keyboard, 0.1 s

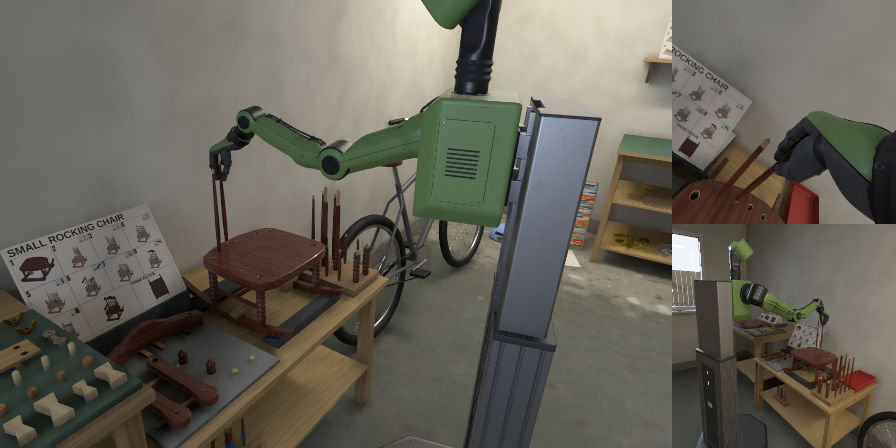R -341 432 1365, -6 100 4, -85 -7 53, 0, tips 15 41 124, 24 57 125, 7 54 125, -10 41 60. Base. Camera 838, 1 39 92, 100 -3 0

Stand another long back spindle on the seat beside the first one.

> d2 f6 j1
